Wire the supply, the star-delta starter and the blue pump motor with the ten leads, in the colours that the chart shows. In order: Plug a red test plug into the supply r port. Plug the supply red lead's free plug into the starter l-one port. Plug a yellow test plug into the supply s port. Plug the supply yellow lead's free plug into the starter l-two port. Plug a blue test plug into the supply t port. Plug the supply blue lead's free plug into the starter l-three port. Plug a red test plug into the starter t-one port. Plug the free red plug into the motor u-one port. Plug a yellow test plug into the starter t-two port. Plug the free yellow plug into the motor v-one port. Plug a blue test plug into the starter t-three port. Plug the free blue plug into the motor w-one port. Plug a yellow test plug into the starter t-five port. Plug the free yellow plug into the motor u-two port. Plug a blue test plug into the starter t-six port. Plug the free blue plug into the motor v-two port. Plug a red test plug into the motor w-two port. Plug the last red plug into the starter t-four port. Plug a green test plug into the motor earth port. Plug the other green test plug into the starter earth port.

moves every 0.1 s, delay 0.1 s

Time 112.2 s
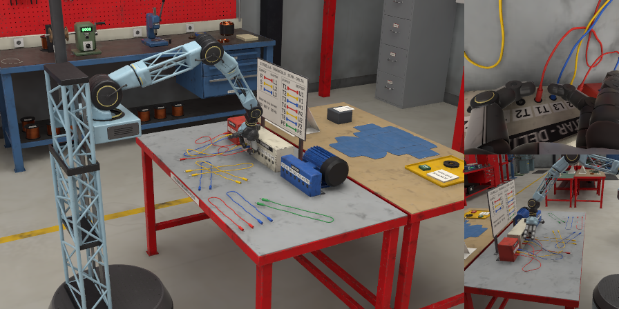C522 R522787988489594533447466578021t500477658i530621661m500521660r470624658e474635913

R500488496m500499500
R496479493499501500500i500501499
R481474492493504501500
R466477495489511503500
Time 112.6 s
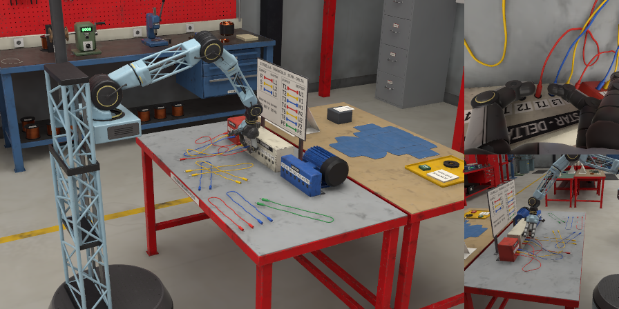C522 R522782986490594533447467578021t500477658i530625657m500521660r470624657e473630911

R459485499489524503500
R459494498492536502500
R461498497494541501500
R463499498496542500500e455477540
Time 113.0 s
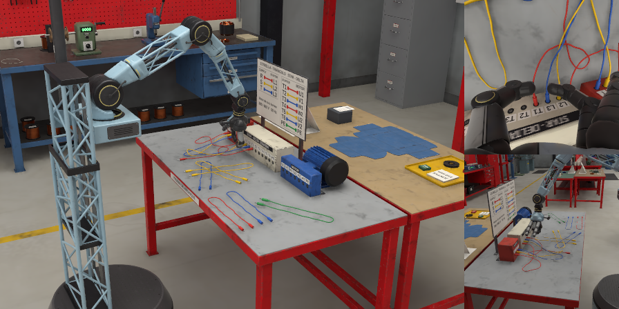C522 R506776985495597523478476595020t500477658i530625657m500520660r470624657e459615924

R466499500496540500500
R468499499497538501500
R470500499497537501500
R471500499497536501500
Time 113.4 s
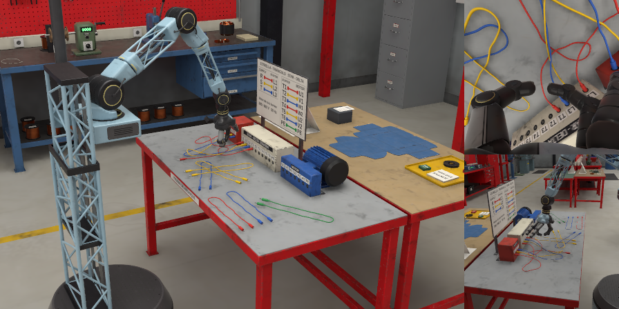C522 R492775984506598518537481591020t500477658i530625657m500520660r470624657e441606939

R471500501497534501500
R472500500498534501500
R472500499498535502500
R471500499498536502500
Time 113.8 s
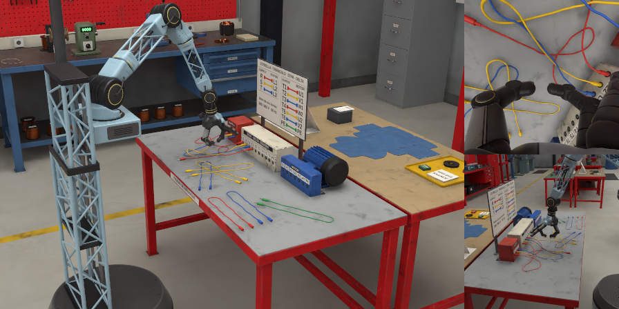C522 R480775983512599510579485560020t500477658i530625657m500520660r470624657e422605953

R469501499498537502500
R468500500499539503500e444513531
R468501499499541503500
R467502499499542503500
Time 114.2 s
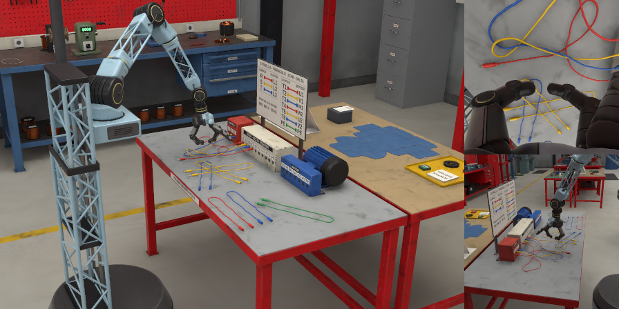C522 R467775982511599502599489508020t500477658i530625657m500520660r470624657e400608966

R467503499500542502500
R468504498501542502500
R469505498501541502500e467511511
R471507499502540502500e472512509
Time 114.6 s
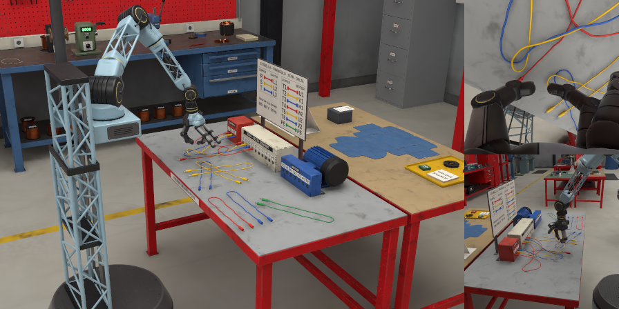C522 R453776982507600497584493447020t500477658i530625657m500520660r470624657e381613974

R474509498502537502500e478510507
R481508498502528502500
R488506499501518501500
R494504499500508500500
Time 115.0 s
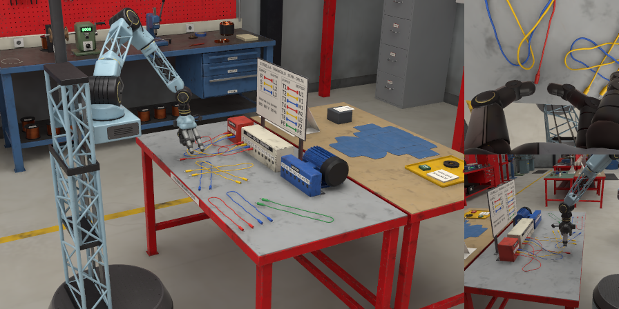C522 R442779981502600498546497411020t500477658i530625657m500520660r470624657e372617976

R497501500500502500500
hold
hold
R501506500500501500500
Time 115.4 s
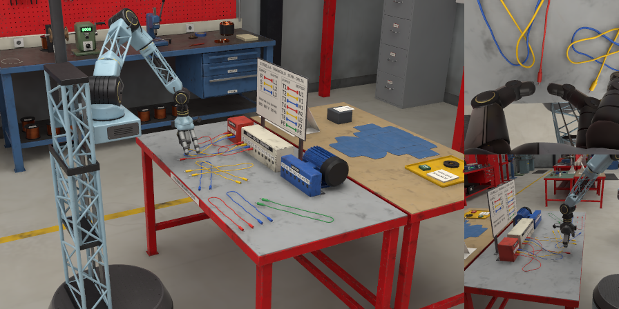C522 R440780981502600498539497408020t500477658i530625657m500520660r470624657e371617977

R502514500500502500500
R504524500500503500500
R504531500500504500500e511526510
R503531500500503500500e511525509
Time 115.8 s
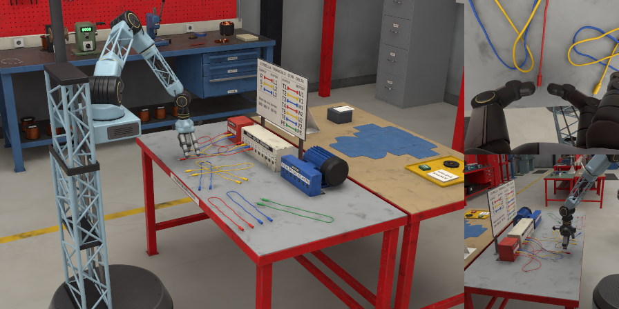C522 R441786981502600497536497407020t500477658i530625657m500520660r470624657e373622979

R501525500e508521507
R500517500501501500500
R500510499
R500504499
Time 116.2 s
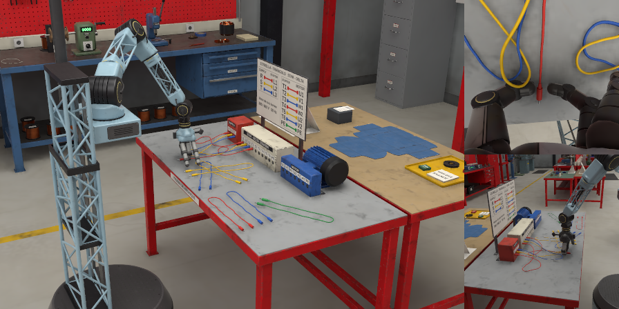C522 R441797982501600497533497406020t500477658i530625657m500520660r470624657e377631982

R500501500
hold
hold
Rt500503500m500497500
Rt500504500m500495500
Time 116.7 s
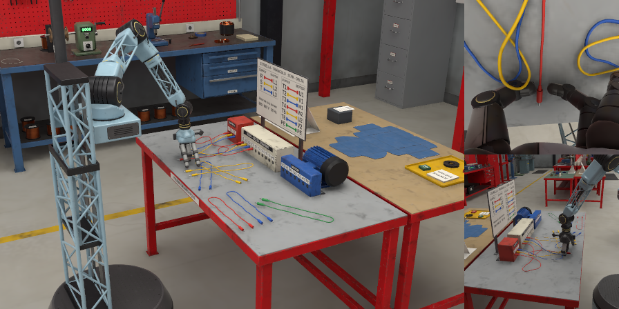C522 R441798982501600498533497406020t500477657i530625657m500520660r470624657e378631982

hold
Rt500504500m500495500
Rm500495500
Rt500503500m500495500
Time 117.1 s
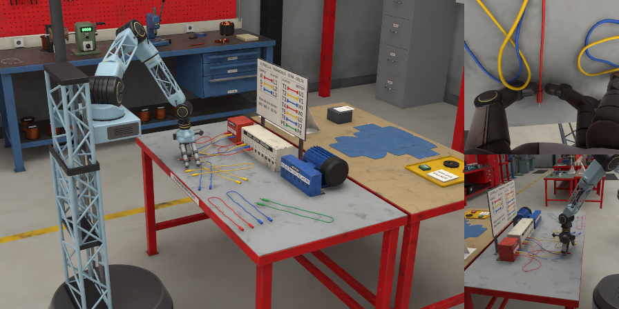C522 R441798982501600498533497406010t500481657i530625657m500515660r470624657e378631982

Rt500503500m500495500
Rt500504500m500495500
Rm500496500
Rt500500499m500498499
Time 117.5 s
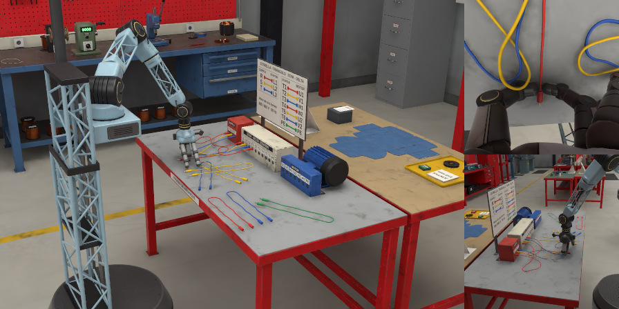C522 R442798982501600498533497406002t500484658i530625657m500510660r470624657e378631982

Rt500503498i500495504m500493495r500496503
Rt500506496i500493506m500489492r500493505
R500498500t500508496i500493506m500487492r500492506
R500493500t500505498i500492506m500492496r500493505
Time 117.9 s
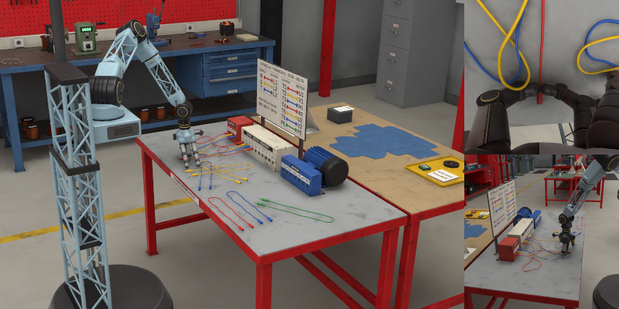C522 R442798982501600498533497406000t500485656i530620661m500507658r470620660e378632982

R500485500t500505498i500492506m500491496r500494504
R500477499t500506498i500492506m500490495r500494504
R500476499t500507497i500492505m500489494r500495504
R500482500i500492505m500488493r500495503
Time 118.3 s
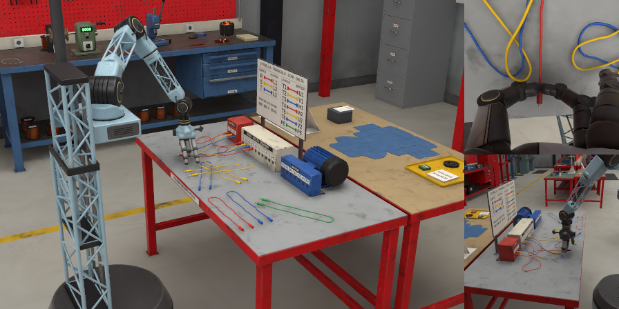C522 R441791981502600498533498406000t500486657i530611668m500507659r470612665e376627980

R500489500t500508496i500493504r500494504
Ri500492504m500487492r500494504
hold
Ri500494503r500494503
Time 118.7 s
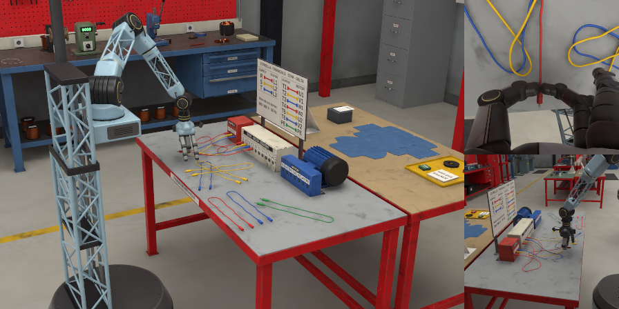C522 R441787981501600498533497406000t500486657i530601673m500507660r470606670e374622979

Ri500495502r500493504
R502499499499498500500e497502501
R507497495499493500500e501500500
R513494490499487499500i500499501r500495503e509495497
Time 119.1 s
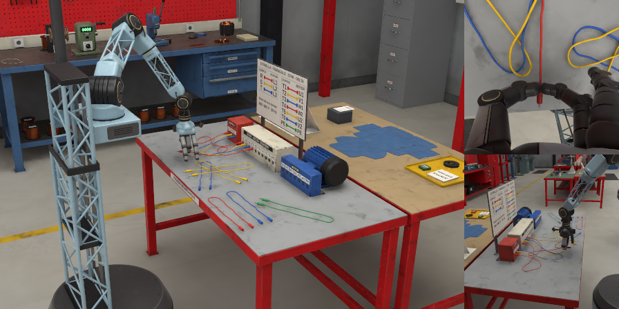C522 R442787981502600497535497406000t500486657i530595676m500507660r470599674e374623979

R523489481498477499500e520488493
R531486475498468498500e528484489
R535488472498466498500
R534491472497467498500
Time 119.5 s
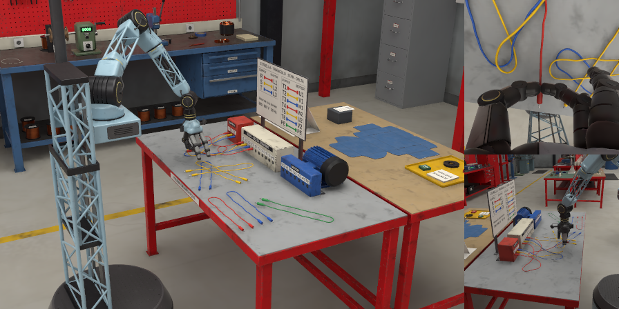C522 R453782973505600496567494426000t500486657i530595676m500507660r470595676e382618976

R532494474498469497500
R529496476499471497500
R528497475499472497500e545484475
R525498478499476498500e543486474
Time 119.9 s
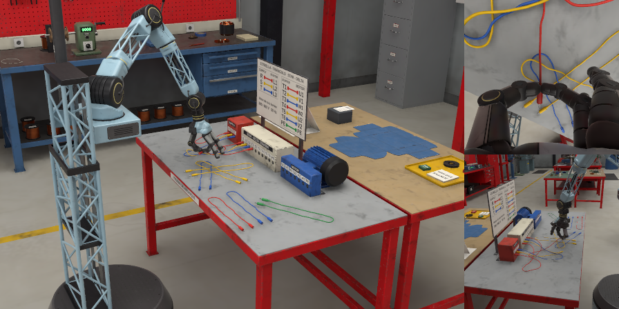C522 R466780962511599498593489464000t500486657i530595677m500507660r470595676e400611968

R520499483499480498500e541488472
R519499485500482498500e536489474
R518499485500483499500e536491473
R517499485500484499500e540490467
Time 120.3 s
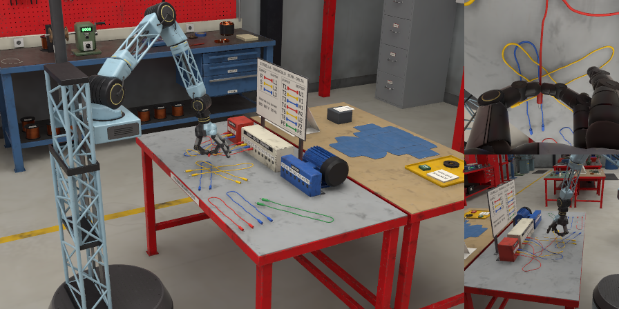C522 R475780954515599501599485494000t500486657i530595677m500507660r470595676e417606957

R516500486501485499500e541490462
R514500487501486499500
R514499488501487499500
R514499489501487499500
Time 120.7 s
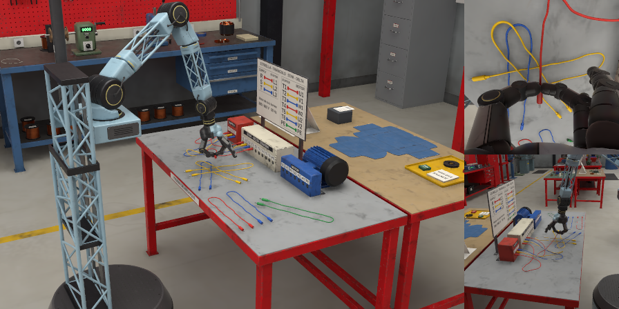C522 R482780949516599504597484516000t500486657i530595677m500507660r470595676e434602942

R514499488501487499500
R514499488501487499500
R516499487501485499500
R519499485501482499500
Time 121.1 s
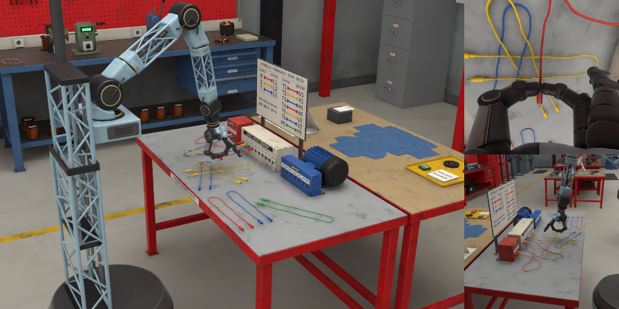C522 R488779944516598508592482535000t500486657i530595677m500507660r470595676e449600924

R521499483501481499500
R521499482502481499500
R524499481502478499500
R529499476503473498500
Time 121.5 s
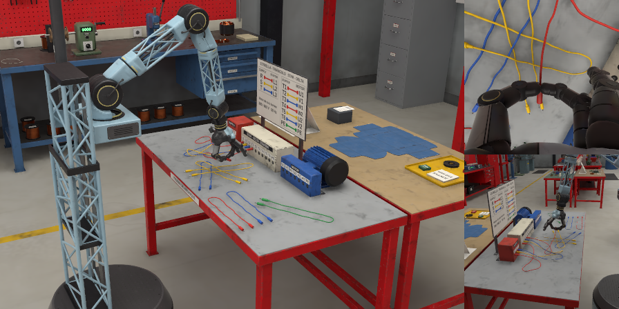C522 R497779937515598515578479560000t500486657i530595677m500507660r470595676e459601908

R533500473503469498500
R538499469504465499500
R542499467504461500500
R544499465504460500500
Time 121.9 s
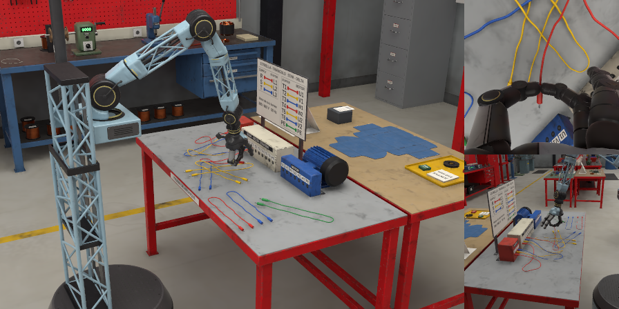C522 R511779925508597524540475588000t500486657i530595677m500507660r470595676e468604888

R545500465504460500500
R547501468505459501500e520532463
R549505473504460501500
R548513487503468501500
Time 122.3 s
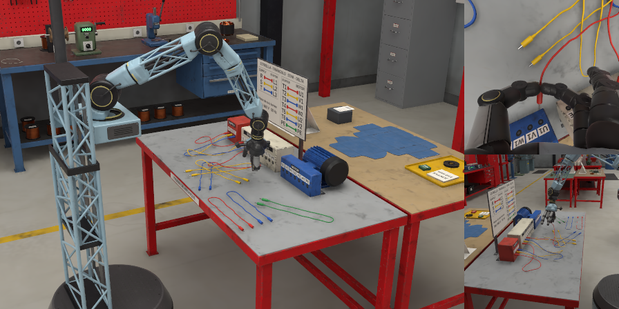C522 R531779911490595530482469593000t500486657i530595677m500507660r470595676e477615870

R544520503502477501500
R533519512501488501500
R522513511500496500500
R511506506
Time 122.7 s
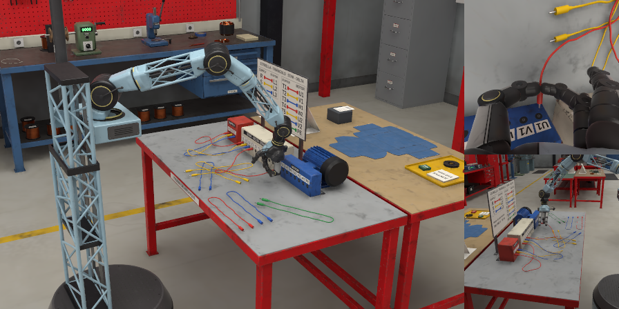C522 R547786912479594528456465583000t500486657i530595677m500507660r470595676e485636868

hold
hold
hold
hold
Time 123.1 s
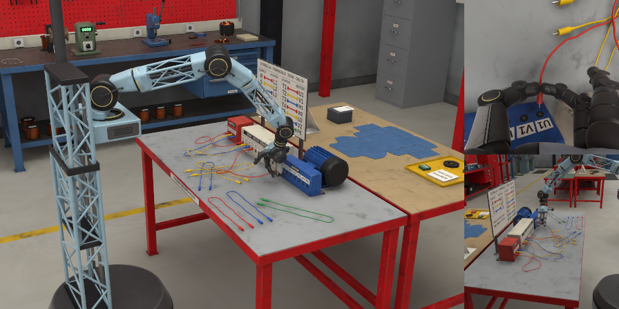C522 R549787912480594528456466583000t500486657i530595677m500507660r470595676e486639870

hold
R500500501
R502500502
R504500503
R504500503
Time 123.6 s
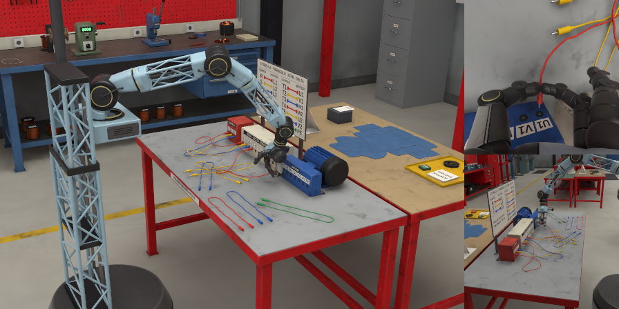C522 R549787913480594528456466583000t500486657i530595677m500507660r470595676e486639870

R504500503
R505500503
R505501503
R504502503
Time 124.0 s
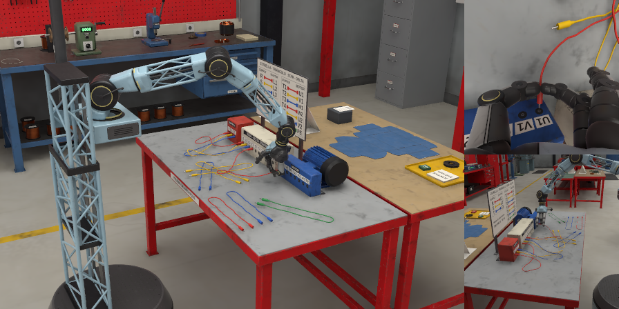C522 R551787914480594528456466583000t500486657i530595677m500507660r470595676e486641871

R504502502
R505501502
R505501503
R504501503
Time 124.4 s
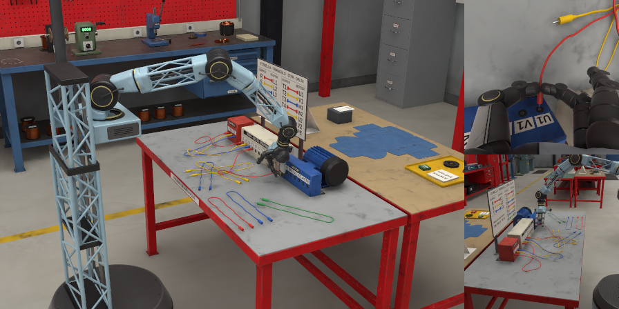C522 R553788915480594528456466583000t500486657i530595677m500507660r470595676e487643872

R503501503501499499500
R502499502503497496500
R502496501504497493500
R502494500505497491500
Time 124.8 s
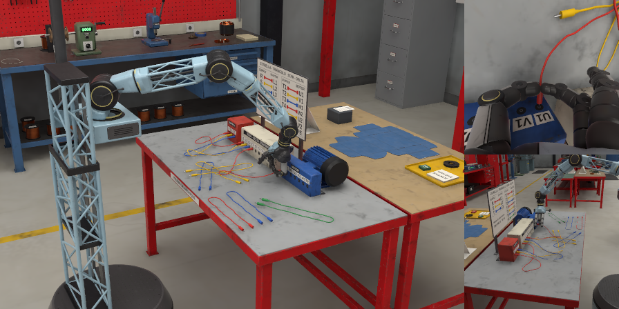C522 R555788916481594529453466582000t500486657i530595677m500507660r470595676e487644872

R502494501505497492500
R503495501503498496500
R504497502
hold
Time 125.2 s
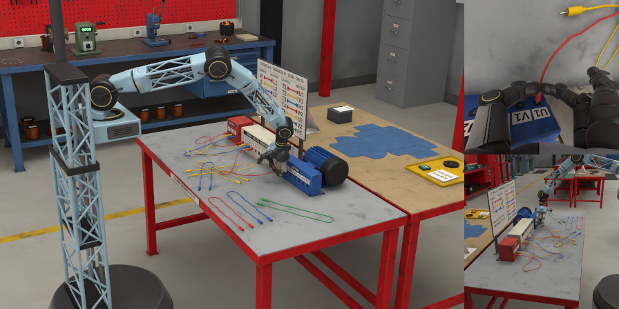C522 R555786916489593534447466578000t500486658i530595677m500507660r470595676e486640866

hold
hold
hold
hold
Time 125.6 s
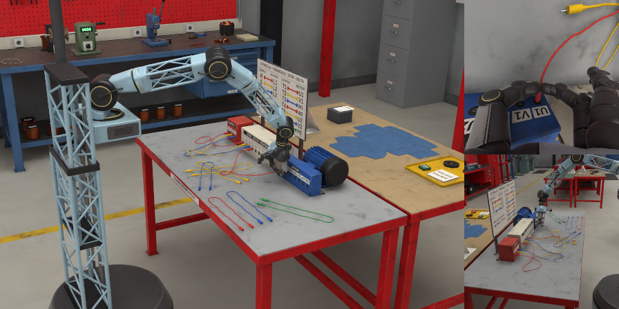C522 R556786917489593534447466578000t500486658i530595677m500507660r470595676e486640866

hold
R503498502
R505498503
R507498504
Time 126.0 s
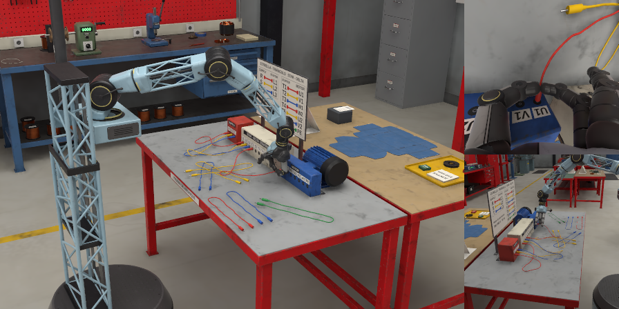C522 R556786917489593534447466578000t500486658i530595677m500507660r470595676e486640866

R508498504
R509498504
hold
R503497502
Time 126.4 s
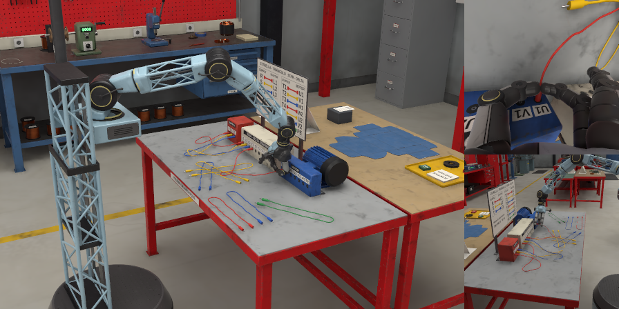C522 R557787917488593534447465578000t500486658i530595677m500507660r470595676e487642867

R501497501
R500498500
hold
hold
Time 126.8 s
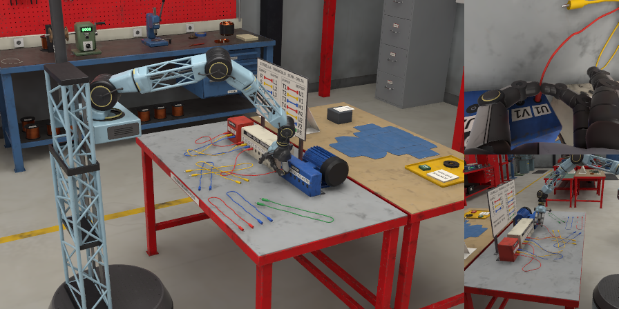C522 R557786917489593534447466578000t500486658i530595677m500507660r470595676e486641867

Ri500501499m500487492r500501499
Rt500503496i500510495m500495495r500510495
Rt500496499i500523486m500506499r500523486
Rt500492500i500522486m500513500r500522486
R501498500t500491500i500519487m500514501r500516489
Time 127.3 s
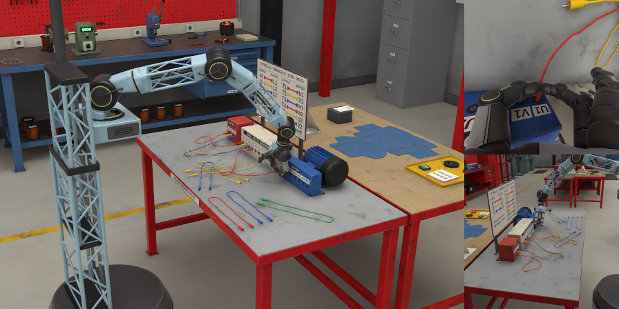C522 R557786917489593534447466578000t500485658i530604672m500508659r470604671e486641867

Rt500492500i500512491m500509501r500510492
Rt500496500r500507495
Rt500499500r500505496
R499498499t500501500
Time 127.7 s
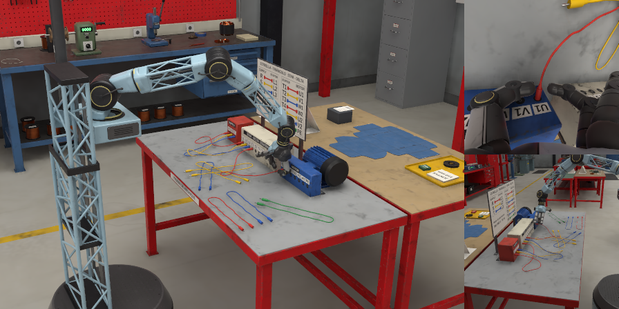C522 R557786917489593534447466578021t500476658i530625657m500520660r470622659e486641866

R499491496
R495483493499499500500r500503497
R483476489496499501500r500504496e490467506
R470475489492502502500e485456515
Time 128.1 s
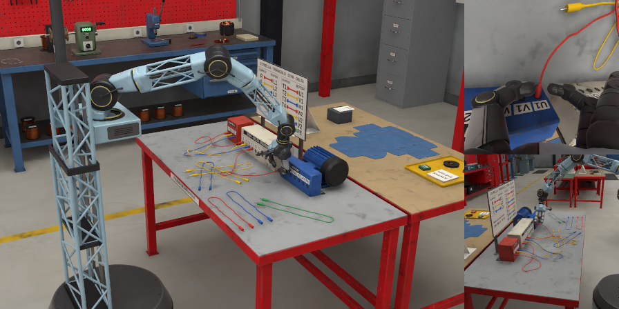C522 R556782916489594534447466577020t500477658i530624658m500521660r470622660e485637866

R459481495489512502500e480450525
R455489498489524502500r500503497e477453534
R462494502491533501500
R471497504493538500500r500503497
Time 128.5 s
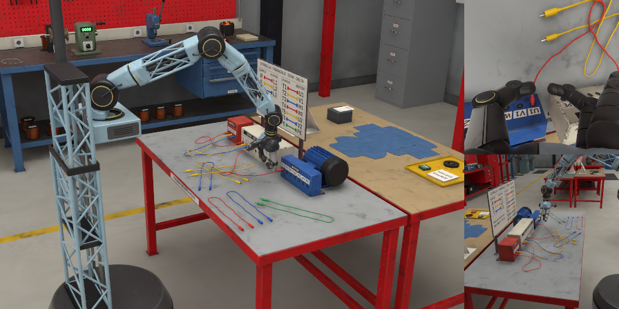C522 R541775913492597523462476589020t500477658i530624658m500521660r470622660e478618875

R477500505494539501500
R479502505494539501500
R480504505494539501500
R480505504495540502500r500503497
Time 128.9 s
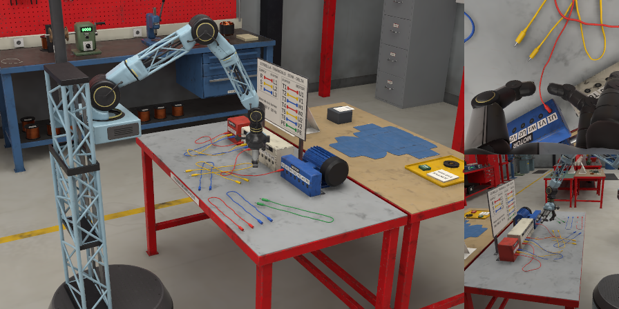C522 R530775914502599515519484597020t500477658i530624658m500521660r470621660e469608890

R482506503495540503500
R483507503496538503500e483505550
R483509503496536503500r500503497e484508546
R485509502497532503500e487510538
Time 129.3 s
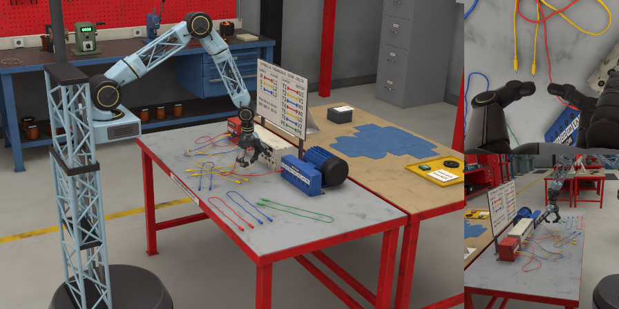C522 R522777916505600507571492570020t500477658i530624658m500521660r470620661e462607910

R489507500498523503500r500503497e491509526
R494504500498514502500r500503497e494506516
R497502500499506501500r500506495e497503508
hold
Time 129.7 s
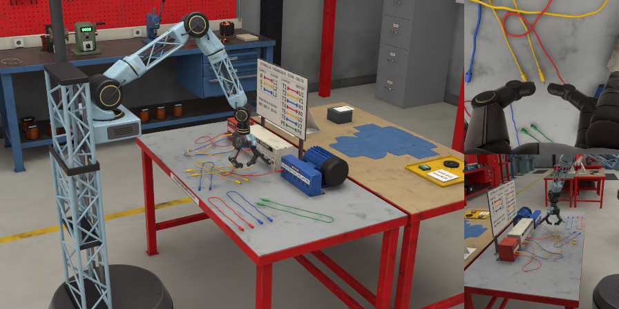C522 R517780916503600502592497540020t500477658i530624658m500521660r470618663e458611921

R500500500500500500500r500508493
R500500500r500503497
R499502500
R499507500499501499500
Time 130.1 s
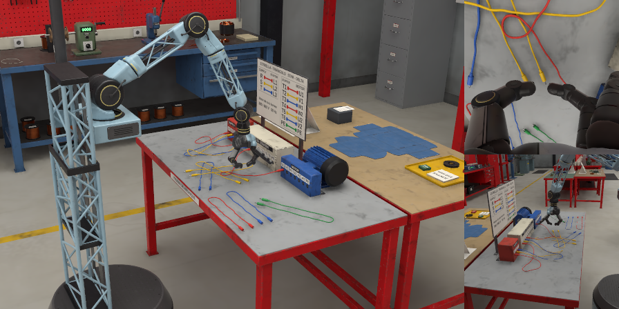C522 R517780916502600502592497538020t500477658i530624658m500521660r470625657e458611922

R499515501497502498500
R498526503496504497500
R497532504495505497500
R498530502496503497500
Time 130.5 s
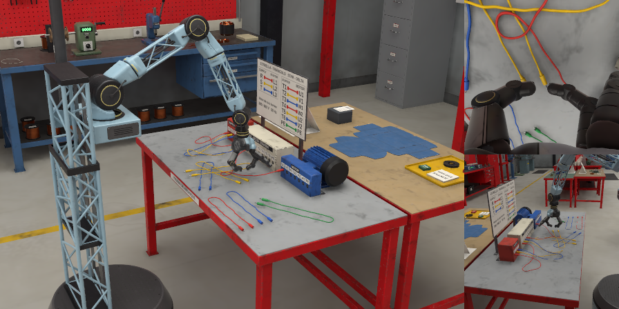C522 R517787917505600498594496535020t500477658i530624658m500521660r470624657e458616926

R499523501
R499515499
R500509500
R500504501
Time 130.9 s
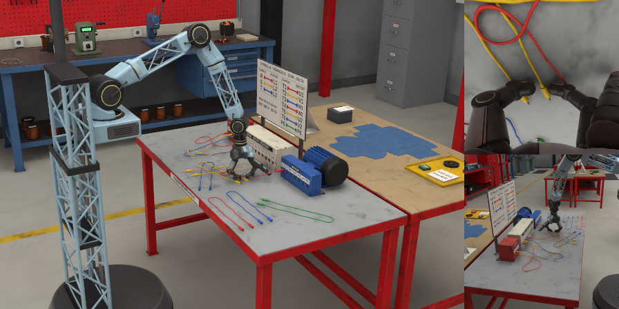C522 R516797917507600494594495533020t500477658i530624658m500521660r470624657e460625931

hold
hold
hold
R501501499t500502501m500497500
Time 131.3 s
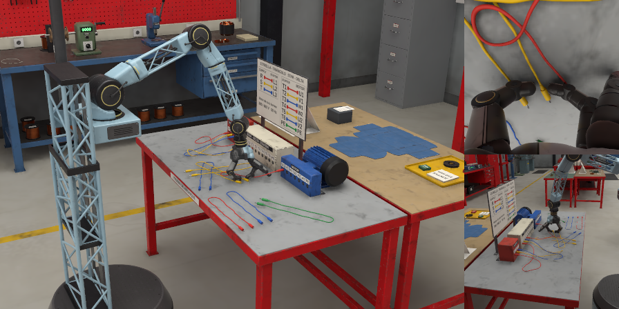C522 R516798917507600494594495533020t500478657i530624658m500521660r470624657e460626931

R503501498t500504501m500495500
hold
Rt500504500m500495500
Rt500503500m500495500
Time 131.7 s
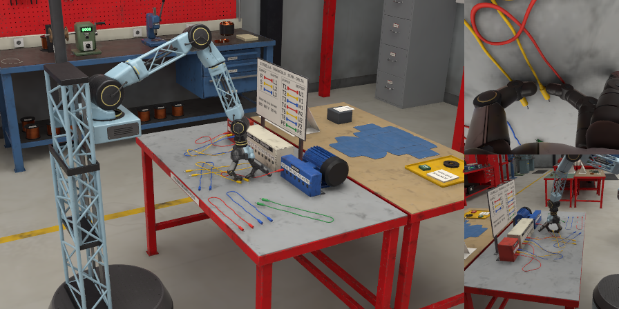C522 R517798917507600494594495533013t500480657i530624658m500517660r470624657e461626930

Rt500503500m500495500
Rt500503500m500495500
Rt500499500m500499499
Rt500502499i500499501m500495497r500497502
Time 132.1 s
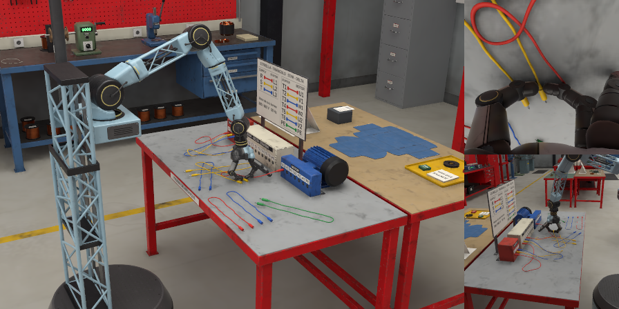C522 R517798917507600494594495533006t500483657i530624658m500512660r470624657e461626930

Ri500497502r500494505
Rt500503499i500496503r500494505
R500500500i500496503m500496499r500495504
R500495500t500503499i500492506m500496498r500494505
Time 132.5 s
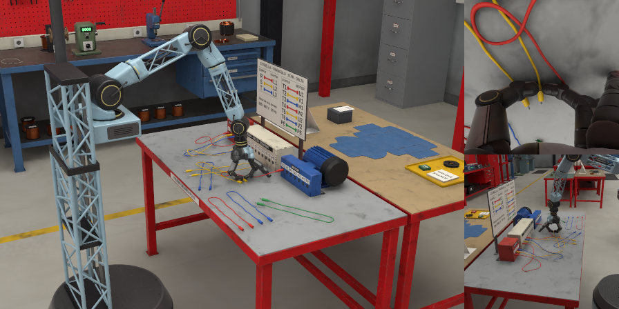C522 R517798917507600494594495533003t500483657i530621660m500510659r470620661e461626930

R500489500t500503499i500492506m500494498r500492506
R500481500i500492506m500495498r500492505
R500476500i500492505r500492505
R500478500t500504499i500492505m500495497r500492505
